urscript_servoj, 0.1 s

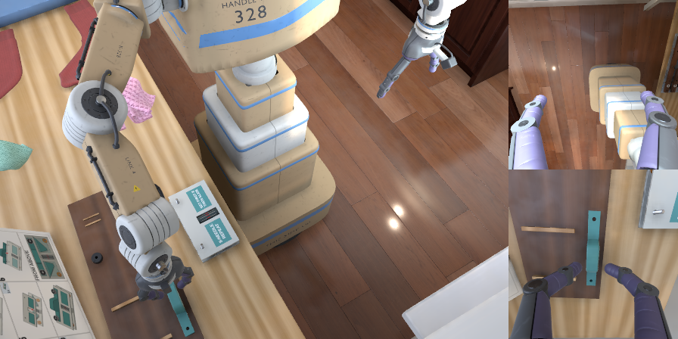R joints 95 40 -120 52 -68 19 18, 467 -473 809, 0 0 -100, 5 100 0, 31, tips 0 -24 146, 0 24 146. L joints 128 25 -115 115 -69 26 -93, 357 199 972, 0 0 -100, 0 -100 0, 126, tips 0 75 146, 0 -74 147. Torso joints 461. Base. Camera 797 -446 1778, -44 24 -86, 50 87 -1
servoj([1.6602, 0.7034, -2.1019, 0.9132, -1.1864, 0.3315, 0.3104]) # right
rq_move(193) # right
set_thumb([0.000, -0.024, 0.146]) # right
set_index([0.000, 0.024, 0.146]) # right
servoj([2.2287, 0.4387, -2.0092, 2.0016, -1.1961, 0.4457, -1.6182]) # left
rq_move(0) # left
set_thumb([0.000, 0.075, 0.146]) # left
set_index([0.000, -0.074, 0.147]) # left
set_torso([0.461])
set_base([0.000, 0.000, 0.0000])

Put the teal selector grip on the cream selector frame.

servoj([1.6468, 0.6961, -2.1029, 0.9002, -1.1758, 0.3316, 0.3094]) # right
rq_move(192) # right
set_index([0.000, 0.024, 0.147]) # right
set_base([0.000, 0.000, -0.0001])
